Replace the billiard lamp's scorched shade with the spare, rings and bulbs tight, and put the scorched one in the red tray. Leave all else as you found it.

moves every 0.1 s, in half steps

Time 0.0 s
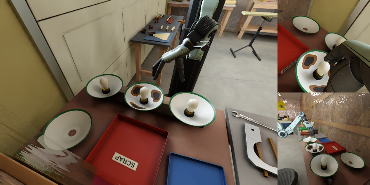C543 R539596380500598481402503518115t519487648i527625649m505626650r484626645e595597448

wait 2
Ri501500500m501500500r500488501
Ri502500500m502500500r500451492
Ri503500500m502500500r502430465
Rm502500500r503440438
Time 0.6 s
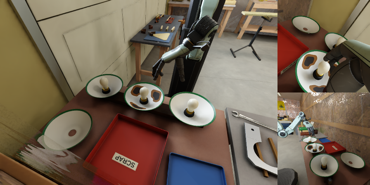C543 R539596380500598481402503518115t519487648i529625649m507626650r483576636e595597448

Rr504472445
hold
Rr500500491
hold
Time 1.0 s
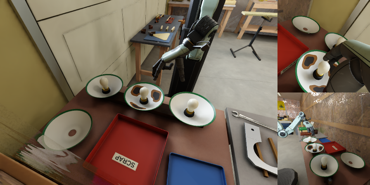C543 R539596380500598481402503518115t519487647i530625649m508626650r487548581e595597448

hold
R500502500e501496506
Re503490509
Re506484513
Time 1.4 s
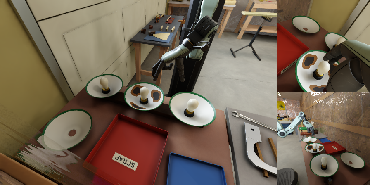C543 R539596380500598481402503518115t519487647i530625649m508626650r487548580e595596449

Re508480517
Re509476520
Re509474523
Re509470523
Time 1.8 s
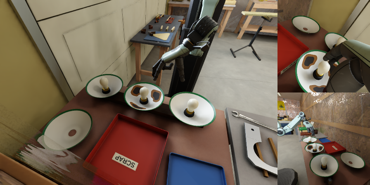C543 R539596380500598481402503518115t519487647i530625649m508626650r487548580e597591453

Re509468523
Re509466523
Re509466523
Re509466520
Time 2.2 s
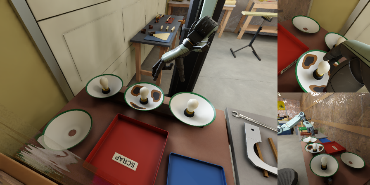C543 R539596380500598481402503518115t519487647i530625649m508626650r487548580e599583458

Re508468517
Re506472516
Re506474513
R500498500e503478509
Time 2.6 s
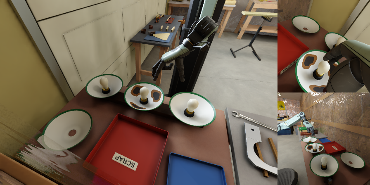C543 R539596380500598481402503518115t519487647i530625649m508626650r487548580e600577461

Re503484507
R500498500
hold
hold
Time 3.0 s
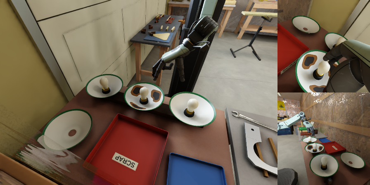C543 R539596380500598481402503518115t519487647i530625649m508626650r487548580e600575462

B503500500
B514500500
B527500500
B537500500
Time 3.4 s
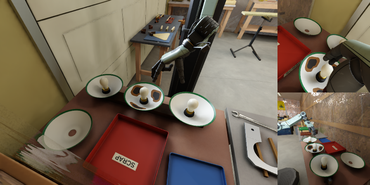C543 R537595373500598480402503518115t519487647i530625649m508626650r487548580e599575456

B539500500
B533500499
B520500499
hold
